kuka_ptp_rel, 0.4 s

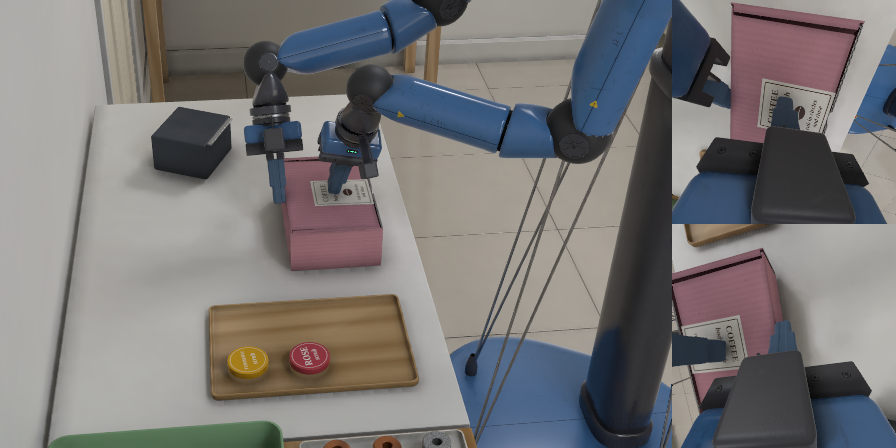R joints -12 29 53 32 -80 -83, 575 3 77, -5 52 -86, 100 1 -6, 0. L joints -25 5 94 9 -81 -67, 479 -5 92, 20 -26 -94, -98 -1 -21, 0. Torso joints 785. Base. Camera 665 1464 1072, -10 -81 -58, -99 12 2

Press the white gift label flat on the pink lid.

R: PTP_REL {A1 -0.03, A2 -0.22, A3 0.46, A4 -0.03, A5 -0.15, A6 0.12}
R: GRIP(0.2)
L: PTP_REL {A1 -2.11, A2 -4.24, A3 6.97, A4 -0.72, A5 -2.35, A6 2.48}
L: GRIP(0.5)
